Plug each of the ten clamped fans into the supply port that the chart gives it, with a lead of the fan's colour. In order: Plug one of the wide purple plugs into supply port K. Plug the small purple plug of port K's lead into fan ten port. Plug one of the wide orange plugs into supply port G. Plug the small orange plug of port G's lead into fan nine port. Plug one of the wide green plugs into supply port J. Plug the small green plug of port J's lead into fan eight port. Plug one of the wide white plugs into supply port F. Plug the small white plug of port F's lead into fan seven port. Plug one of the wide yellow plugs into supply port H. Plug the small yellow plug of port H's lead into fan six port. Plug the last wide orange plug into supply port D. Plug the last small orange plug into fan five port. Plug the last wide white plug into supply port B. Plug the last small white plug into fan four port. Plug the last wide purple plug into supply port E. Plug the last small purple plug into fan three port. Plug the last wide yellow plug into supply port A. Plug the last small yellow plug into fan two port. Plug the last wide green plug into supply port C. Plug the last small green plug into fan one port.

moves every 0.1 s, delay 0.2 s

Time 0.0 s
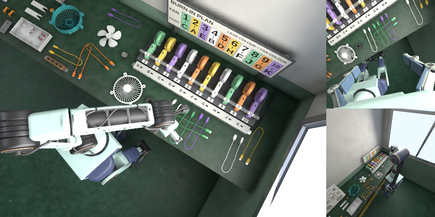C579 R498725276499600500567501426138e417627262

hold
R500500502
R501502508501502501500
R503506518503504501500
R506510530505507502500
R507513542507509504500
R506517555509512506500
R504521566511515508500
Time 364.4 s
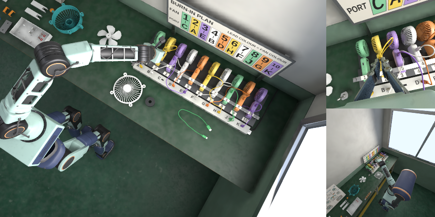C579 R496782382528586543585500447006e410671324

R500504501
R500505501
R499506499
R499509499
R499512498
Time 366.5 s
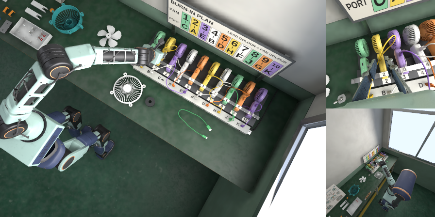C579 R496784383529585544585499447030e411672323

R497468492499499500500
R497463486498497501500
R503467476495491503500
R511479461489483505500
R518492448484478506500
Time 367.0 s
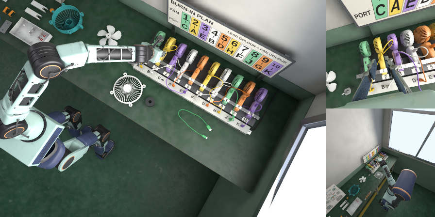C579 R495770378526586544586499450030e407663320

R520501442481475505500
R521505440479474504500
R521507440477475502500
R521509440475476500500
R520510441473478498500
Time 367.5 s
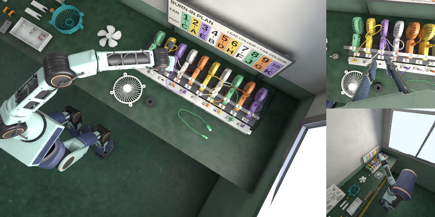C579 R504767350505598520600497491030e420678315

R519511441471479496500e505524513
R518512443469480494500
R517513446470482491500
R517514445470483489500
R516512449472484488500
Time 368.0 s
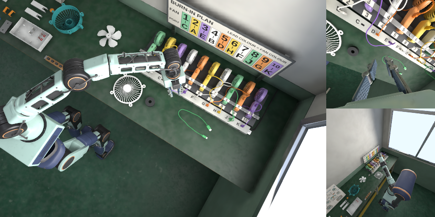C579 R515773318512595471595498532030e421688322

R514511456475486488500
R511508465481488489500
R507506476487491492500
R504503487492495495500
hold
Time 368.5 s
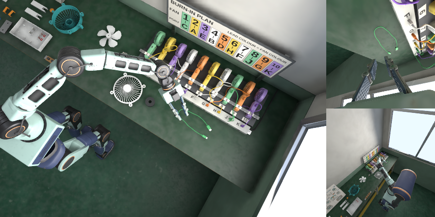C579 R522778294539571441583500556030e414691334

hold
hold
R500500500
B501498500
B503493500
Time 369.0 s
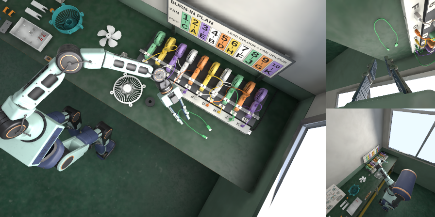C579 R523779292543567439582500558030e414693336

B505486500
B508479500
B511473500
B513470500
B513468500
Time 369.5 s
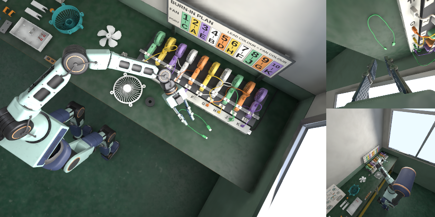C579 R532778290543567439582500558030e422693334

B513467500
B513468500
B511472500
B509476500
B507482500
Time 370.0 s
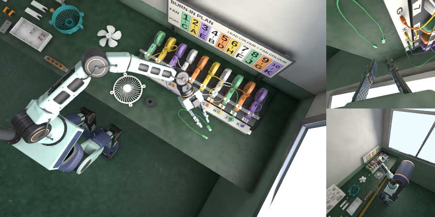C579 R550779287543567439582500558030e441693331

B505489500
hold
hold
hold
hold
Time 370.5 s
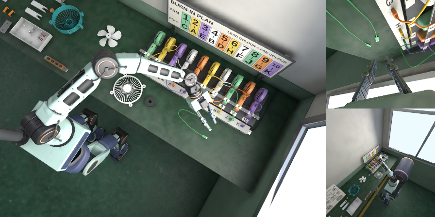C579 R555778286543567439582500558030e446693330

hold
R502515499
R504529499
R504532499
R503522500
R501512499
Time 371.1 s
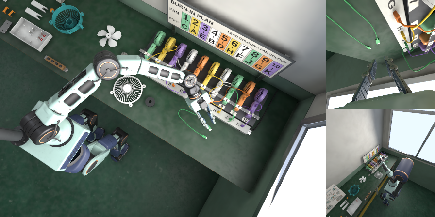C579 R556786286543567439582500558030e449700330

R501507499
hold
R500501500500501500500
hold
hold
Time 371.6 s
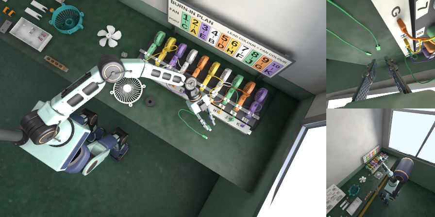C579 R557791286543567439582500558030e450703329

hold
R502514502
R505528504
R504530503
R501521502
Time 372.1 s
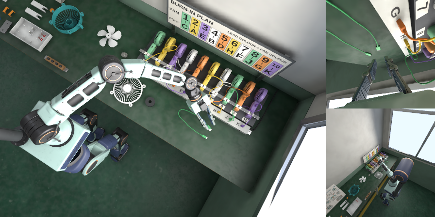C579 R557796286542567439582500557030e451708328

R500512501
R501507500
hold
hold
hold
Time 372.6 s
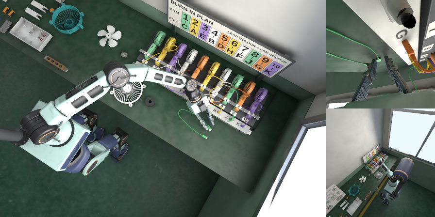C579 R558804287542567439582500557030e452714328

hold
hold
R500500500500500500470
hold
hold
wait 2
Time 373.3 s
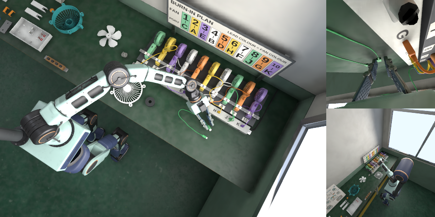C579 R558804287542567439582500557015e452713328

hold
R499492500
R499477500
R499462500502499500500
R499453500504499502500
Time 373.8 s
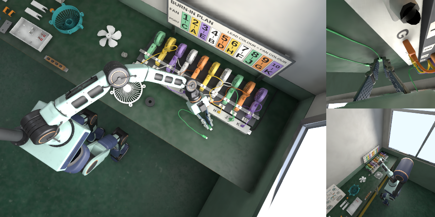C579 R558802287543567439582500557015e451710328

R498445500509499504500e495445486
R496440499514498507500
R495437499517497508500
R495435499519496509500
R494435500519495510500
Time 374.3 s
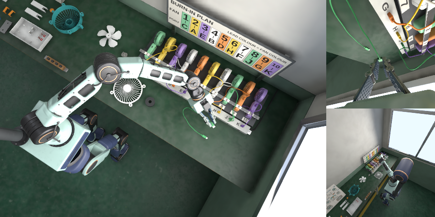C579 R557774287540578452580496560015e448679318

R492434500520495510500
R490436501520495510500
R488434503520494511500
R483437505519493512500
R479441508519493513500
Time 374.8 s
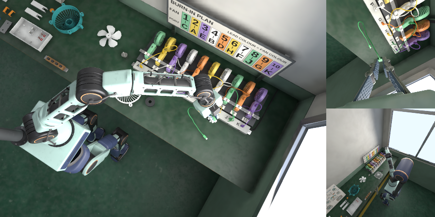C579 R552739288528595486576488564015e446660292

R474448512519493514500
R470457515517494515500
R465468518515494515500
R460480521513495515500
R454490524511496514500
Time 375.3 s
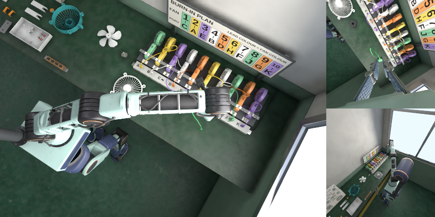C579 R540710294505598519572483568015e451665279

R451497527508497513500e476471506
R447500531507497513500e471469509
R446501532506497512500e470471508
R445501533506497512500
R443501534507498512500
